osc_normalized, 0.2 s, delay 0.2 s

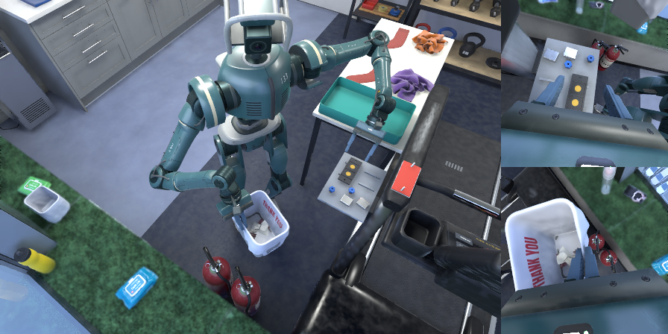R 437 -271 1024, 47 4 -88, 8 -100 0, 5. L 384 265 1037, 30 -59 -75, -89 -46 1, 73. Base. Camera 807 -414 1990, -50 24 -83, 46 89 -2

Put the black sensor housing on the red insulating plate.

[0.000, 0.000, 0.000, 0.000, 0.000, 0.000, 0.92, -0.020, 0.031, -0.105, 0.000, -0.001, -0.011, -0.33, 0.000, 0.000, 0.000]
